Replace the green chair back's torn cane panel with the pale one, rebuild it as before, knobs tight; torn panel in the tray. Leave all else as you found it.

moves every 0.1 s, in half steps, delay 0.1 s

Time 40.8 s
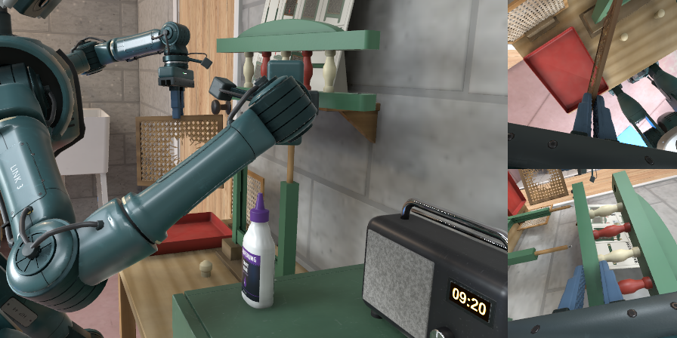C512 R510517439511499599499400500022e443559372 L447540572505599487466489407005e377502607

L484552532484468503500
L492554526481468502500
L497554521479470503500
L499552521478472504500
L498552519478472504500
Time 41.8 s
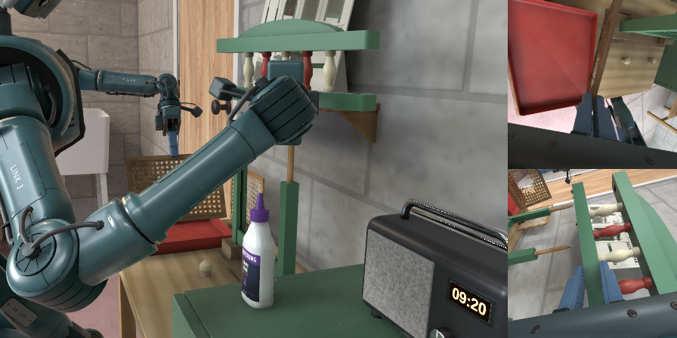C512 R510517439511499599499400500022e443559372 L443570586516588456523453415005e360517610

L500522509492488502500
hold
hold
hold
hold
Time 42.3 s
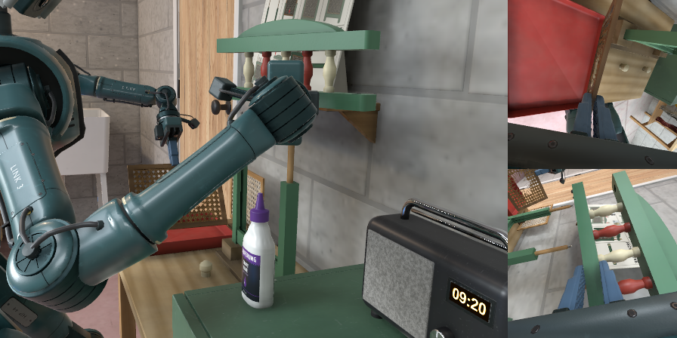C512 R510517439511499599499400500022e443559372 L443575588519585451532448421005e358518610

hold
hold
L499500498497500499500
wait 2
L500502500
L499520503497500499500
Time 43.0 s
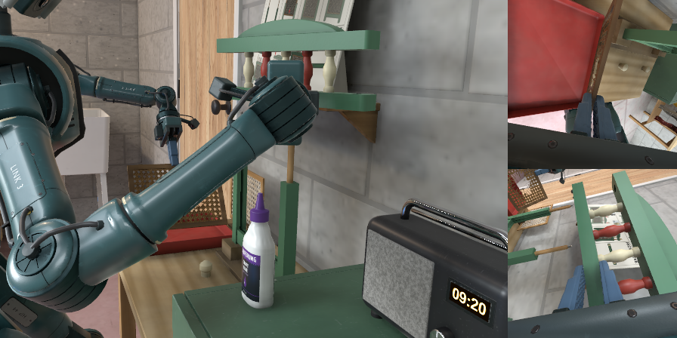C512 R510517439511499599499400500022e443559372 L443575588520585450531447421005e358518610

L498540505492498497500
L498558510488498494500
L495566513487500495500
L492566520484500494500e513514500
L488562530482498491500
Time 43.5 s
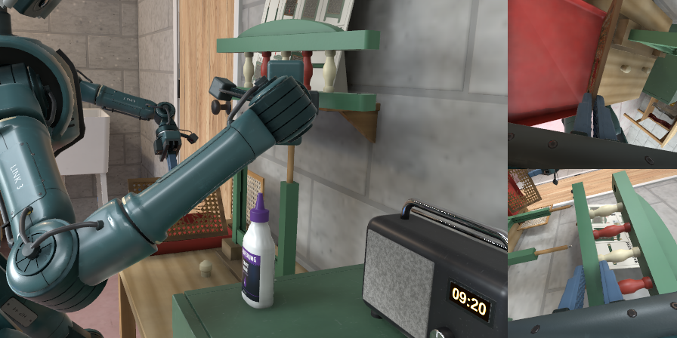C512 R510517439511499599499400500022e443559372 L443587590522580444530440426005e359522610

L485560538480498492500
L483560539480500492500
L486564536482500495500
L490566529485500496500
L492564524489500496500
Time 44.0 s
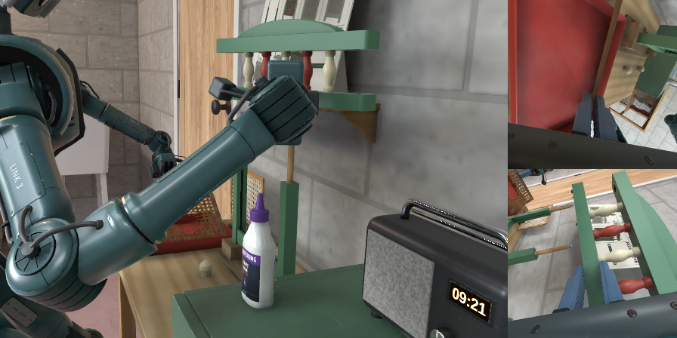C512 R510517439511499599499400500022e443559372 L439604599529565430524424440006e365530609

L492558520489500496500
L495542513492500497500
L497528508
L498514505501500502500
hold
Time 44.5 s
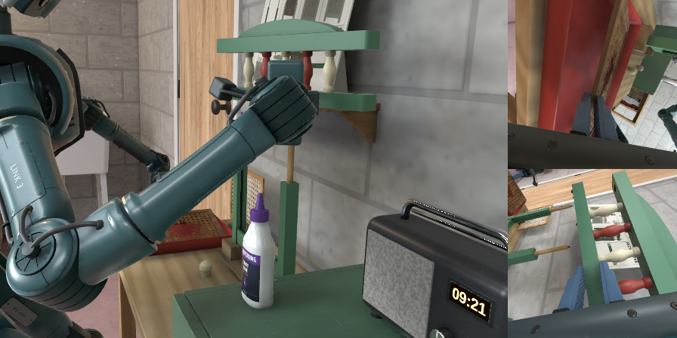C512 R510517439511499599499400500022e443559372 L437617604531557424521418447007e374541606

hold
hold
L501506497513500505514
L502514495525500510500
L501516493531500514500
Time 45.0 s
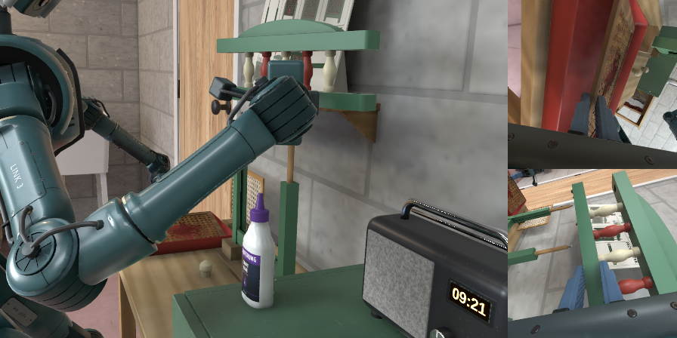C512 R510517439511499599499400500022e443559372 L437619604530562427523422442014e374540606

L502516495534500515506
L500514500533500513500
L499512503533500513500
L496508506533500513500e501466506
L495500509533500513500e498466505
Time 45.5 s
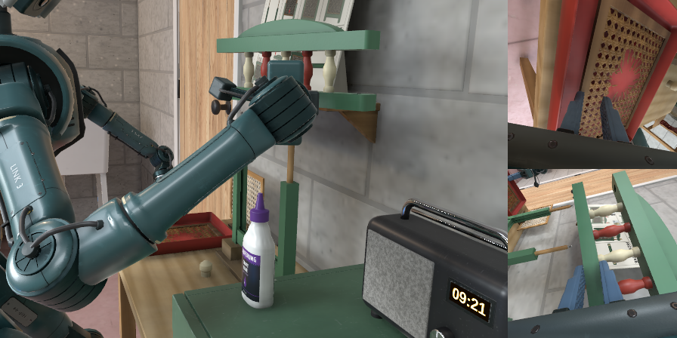C512 R510517439511499599499400500022e443559372 L437623603520585450532447422025e370532609

L495484513529500510500e494470505
L498466514527500509504
L504444513525500510500
L513428509522502509500
L519420507521508508497
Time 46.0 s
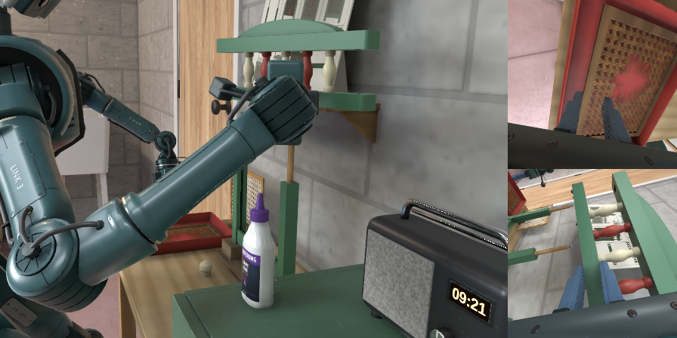C512 R510517439511499599499400500022e443559372 L437613607511596475536472411029e368523610

L522420505520516506500
L526436503517524503500
L527456500514530502500
L528464498513534500500
L528464498513534498500e527480496
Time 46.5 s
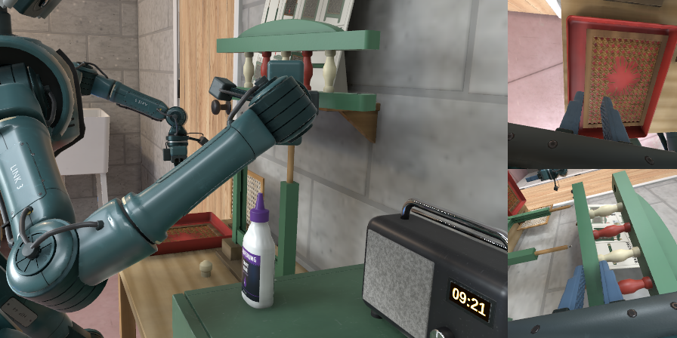C512 R510517439511499599499400500022e443559372 L444596608504599490518489402026e371516610

L527464500510534497500
L527466500511534499500
L529466500511534499500
L528464498511534499500
L528464498513534498500
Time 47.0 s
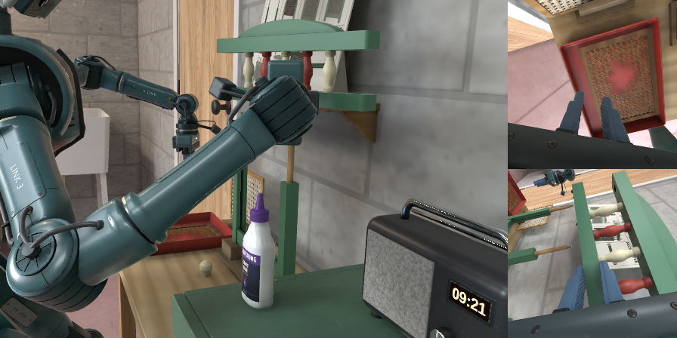C512 R510517439511499599499400500022e443559372 L452586607504600499485500401026e377511609

L529466500513532498500
L529466500510532497500
L529466500510534497500
L535470499512534497500
L539474497512534497504
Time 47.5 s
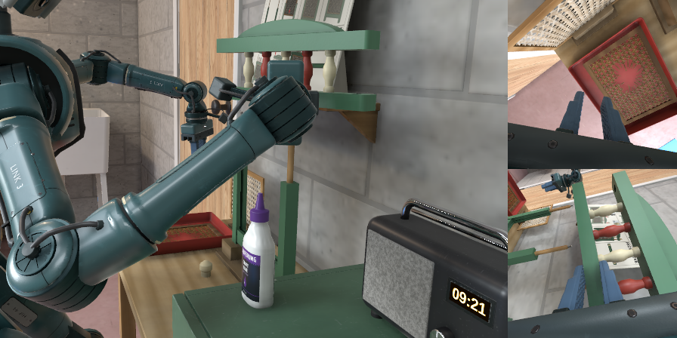C512 R510517439511499599499400500022e443559372 L460576607507599509455511412026e382508607

L547482495509534496500
L553490495506534495500e532490487
L557496495505534493500
L557494495506532490500
L559496494506534490500
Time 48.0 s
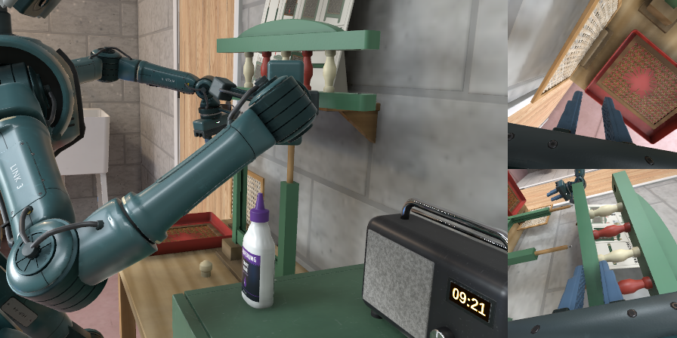C512 R510517439511499599499400500022e443559372 L474573606515598513430520432030e391506604

L559496494505534491500
L558498492505534493500
L556496493507532492500
L547496495505526493500
L534496497504520494500
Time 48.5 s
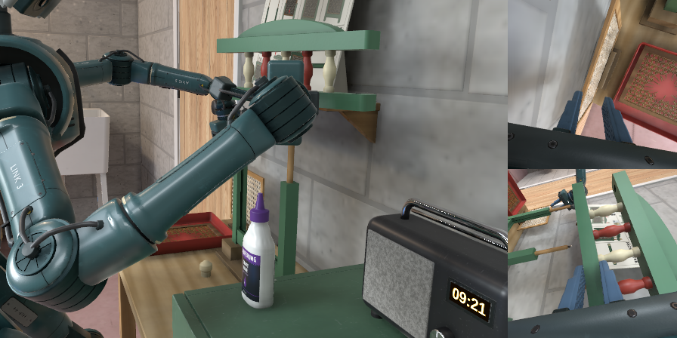C512 R510517439511499599499400500022e443559372 L490572604526596512414529458030e401508600

L519498498
hold
L500500500500502500500
hold
hold
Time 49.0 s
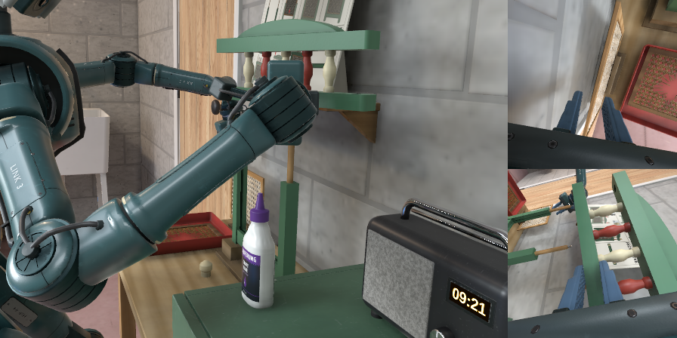C512 R510517439511499599499400500022e443559372 L494571604528595511411531465030e404508598

L503516501500498500503
L506532504500498500496
L509540505
L509538505500500500495
L506530504
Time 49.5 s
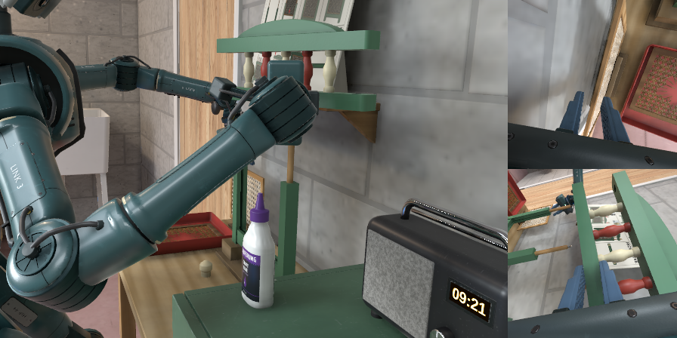C512 R510517439511499599499400500022e443559372 L495578605528595511412530464024e405511598

L505520502
hold
L500502500
L498500501499500498476
hold
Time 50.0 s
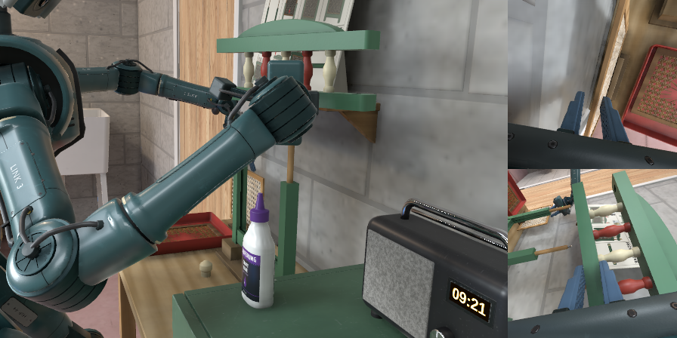C512 R510517439511499599499400500022e443559372 L496582605528595511412531464020e407514597

L500500500500500500500
hold
hold
L501500502
hold
hold
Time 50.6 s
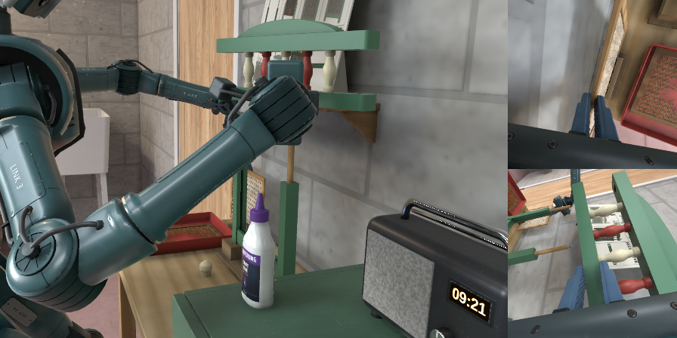C512 R510517439511499599499400500022e443559372 L496582605528595511411530464008e407514597

L496482500499500507500
L489464496494500516500
L487452495493500517500
L481450493493500517500
L472438493494500516500
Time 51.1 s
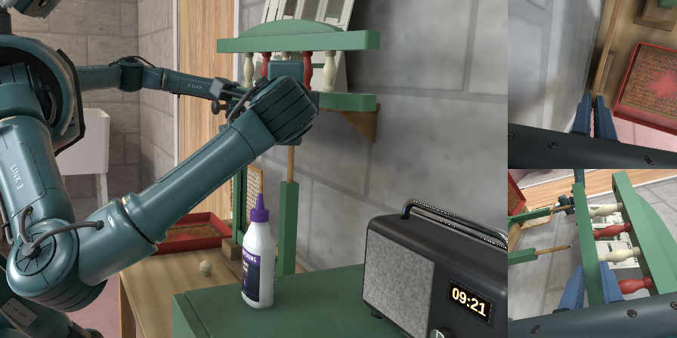C512 R510517439511499599499400500022e443559372 L493575604516598506409517463006e409512595

L460428490495500513500e485456505
L444418485496500511500
L433416481497500508500
L429420476
L429422472
